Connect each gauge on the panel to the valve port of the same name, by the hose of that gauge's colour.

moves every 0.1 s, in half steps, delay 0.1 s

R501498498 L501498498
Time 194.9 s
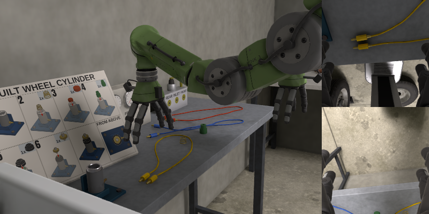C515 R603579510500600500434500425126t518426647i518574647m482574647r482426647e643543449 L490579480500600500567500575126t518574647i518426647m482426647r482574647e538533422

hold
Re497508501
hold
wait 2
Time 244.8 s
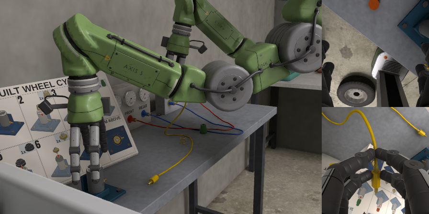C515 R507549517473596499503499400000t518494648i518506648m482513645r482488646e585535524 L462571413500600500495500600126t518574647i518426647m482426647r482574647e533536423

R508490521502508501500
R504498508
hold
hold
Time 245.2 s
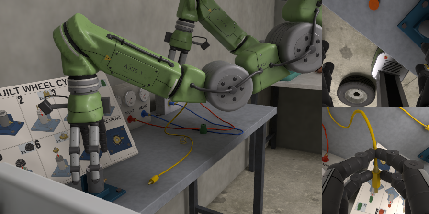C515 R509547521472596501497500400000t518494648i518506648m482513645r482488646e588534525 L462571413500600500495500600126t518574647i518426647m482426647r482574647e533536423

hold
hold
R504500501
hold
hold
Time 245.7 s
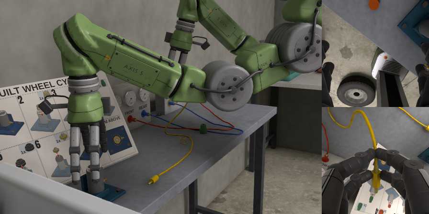C515 R509547521472596501497500400000t518494648i518506648m482513645r482488646e588534525 L462571413500600500495500600126t518574647i518426647m482426647r482574647e534536423

hold
B498497500
B493487500
R506498502 B487473500
B482461500
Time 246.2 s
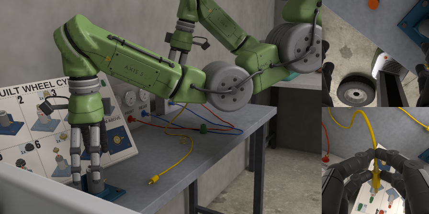C515 R510547522473596501497501400000t518494648i518506648m482513645r482488646e589534527 L463572414500600501495499600126t518574647i518426647m482426647r482574647e535536425

B478452500
B475447500
B474446500
B476449501
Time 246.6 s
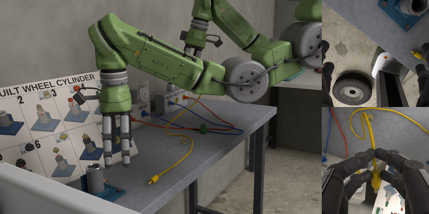C515 R524547540472596501497500400000t518494648i518506648m482513645r482488646e603534544 L477571432500600500495500600126t518574647i518426647m482426647r482574647e549536442

B480456501
B484466500
B489478500
B495490500
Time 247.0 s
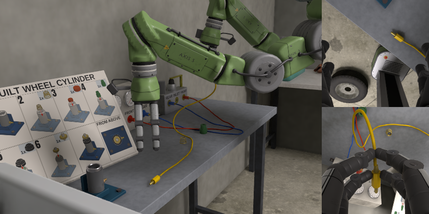C515 R538547557472596500498500400000t518494648i518506648m482513645r482488646e616534561 L491571449500600500495500600126t518574647i518426647m482426647r482574647e562536459

hold
hold
hold
hold
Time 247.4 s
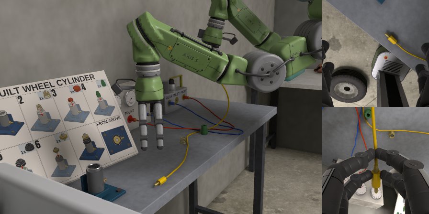C515 R539547558472596501498500400000t518494648i518506648m482513645r482488646e618534563 L492571450500600500495500600126t518574647i518426647m482426647r482574647e564536461

hold
hold
hold
hold
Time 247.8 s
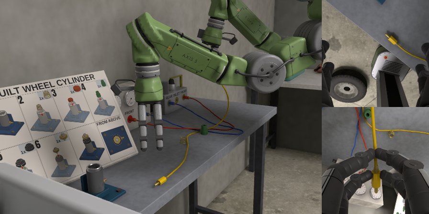C515 R539547559472596501498500400000t518494648i518506648m482513645r482488646e618534563 L492571451500600500495500600126t518574647i518426647m482426647r482574647e564536461

hold
hold
hold
hold
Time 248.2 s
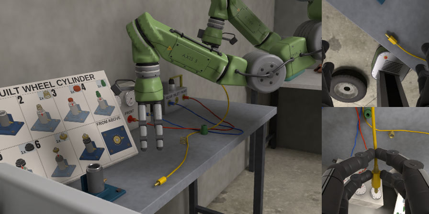C515 R539547558472596501498500400000t518494648i518506648m482513645r482488646e618534563 L492572450500600500495500600126t518574647i518426647m482426647r482574647e564536461

R497498518498502499500
R486500539499504497500
R467502571497508497500e471476518 Le498502499
R454502601495510494500e462464528 Le498504499
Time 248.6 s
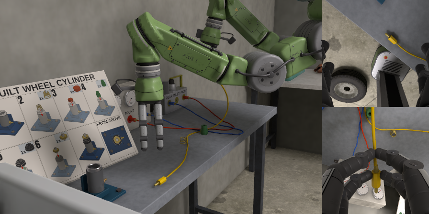C515 R538547562473596501496499400000t518494648i518506648m482513645r482488646e616533564 L492571450500600500495500600126t518574647i518426647m482426647r482574647e564536461

R451502615494512494500e451466537 Le498504499
R458504621494514494500
R467506624494516494500
R478506625491518495500
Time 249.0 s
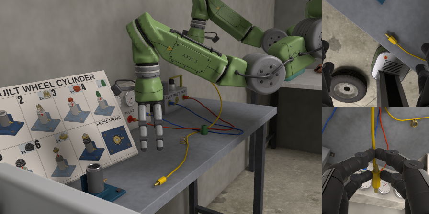C515 R527548585479598498487495401000t518494648i518506648m482513645r482488646e606526572 L492572450500600500495500600126t518574647i518426647m482426647r482574647e564536461

R492508625491516495500
R509512626494516494500
R529516620494516494500
R546522613493516496500
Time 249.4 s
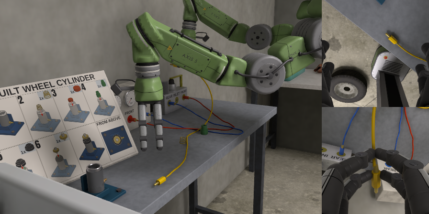C515 R525551612484598493475489404000t518494648i518506648m482513645r482488646e598522584 L492571451500600500495500600126t518574647i518426647m482426647r482574647e564536461

R552542602491516495500
R550566589491516495500
R535590570491516495500e509524532 Le497502501
R522608551491516495500
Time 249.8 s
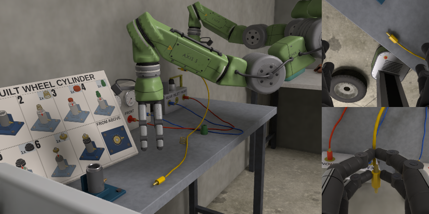C515 R534560634487598487463483408000t518494648i518506647m482513645r482488646e599523595 L492571451500600500495500600126t518574647i518426647m482426647r482574647e564536461

R508618534493516496500
R500618521493516496500
R495602509493514496500
R494580500494512498500
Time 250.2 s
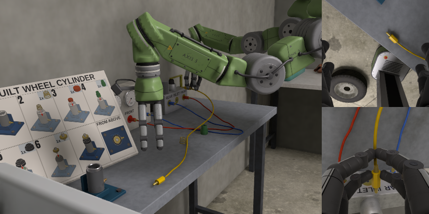C515 R537585643489598481452478415000t518494648i518506647m482513645r482488646e599530601 L492571451500600500495500600126t518574647i518426647m482426647r482574647e564537461

R494552498496510499500
R497530497498506499500
R499512496
R501502496
